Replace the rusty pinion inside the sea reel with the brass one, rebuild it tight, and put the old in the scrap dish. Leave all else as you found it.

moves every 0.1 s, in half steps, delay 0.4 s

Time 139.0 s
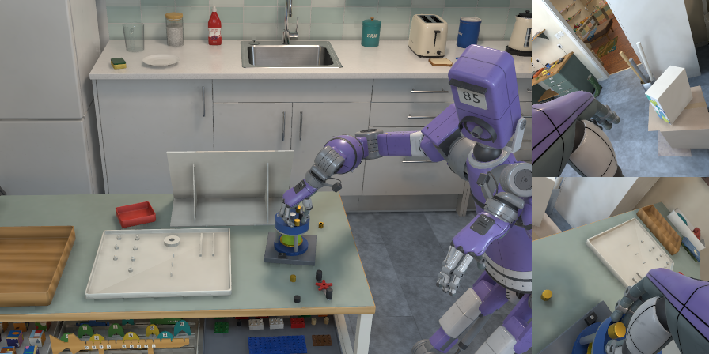C528 R529754667506599516403509478023t515527624i524565625m506565625r490540566e590717727 L605691516500600500583500556096t515512623i521394624m504394625r487393622e678690503

R520504452
R498504450i500494499m500501500
R477504475i500492499
R473502518i500497499m500496499
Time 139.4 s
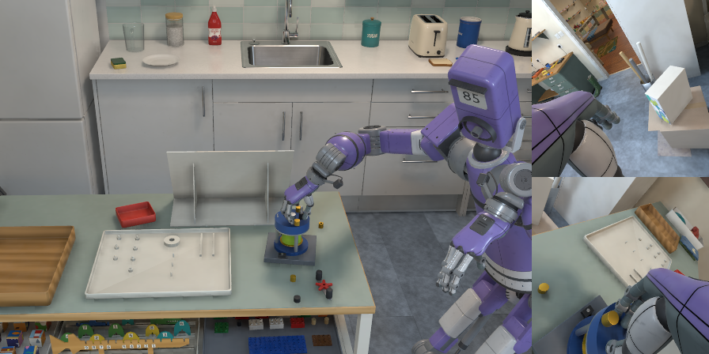C528 R531754671505599516403509479026t515527624i524571626m506565625r490540566e593715731 L605691516500600500583500556096t515512623i521394624m504394625r487393622e678690503

R482500545i500499500
R506500546i500501500
R528502525
R532502480
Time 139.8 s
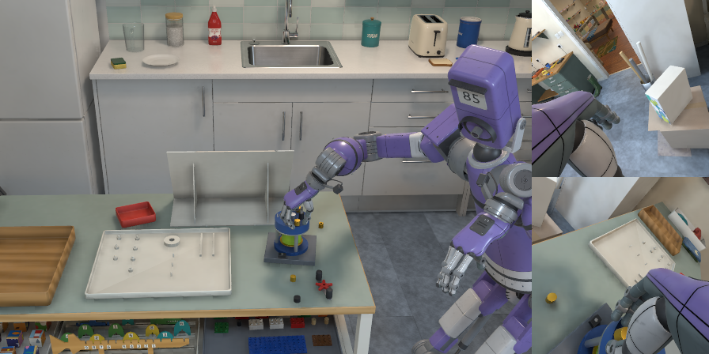C528 R529754664506598516403510478024t515527624i524565626m506567625r490540566e589718725 L605691516500600500583500556096t515512623i521394624m504394625r487393622e678690503

R522502446e478514473
R497504447
R479504476498500499500i500493499
R481502506493500501500i500498499m501496499
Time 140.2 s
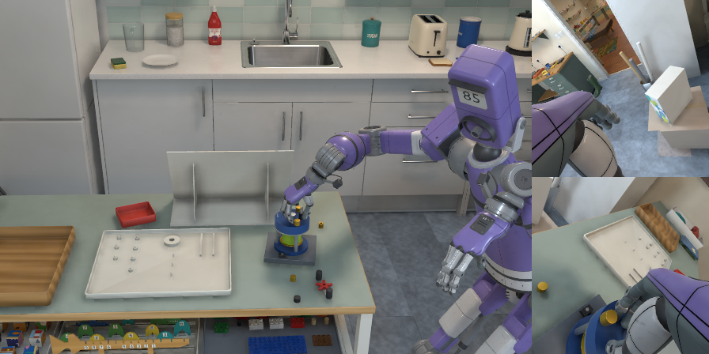C528 R531754671506598516403509479025t515527624i524568626m506565625r490540566e593715731 L605691516500600500583500556096t515512623i521394624m504394625r487393622e678690503

R494500521487500504500
R503500521484500505500i500501500
R504500511485500508500
R501500503486500506500
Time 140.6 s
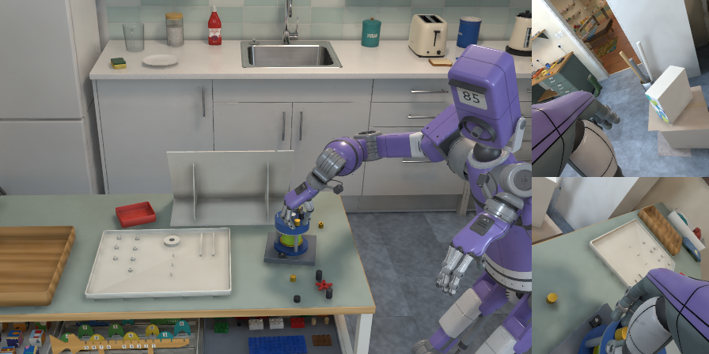C528 R529754664506599515403509479023t515527624i524565626m506566625r490540566e589718726 L605691516500600500583500556096t515512623i521394624m504394625r487393622e678690503

R500500500487500504500m500501500
hold
R502500501
hold
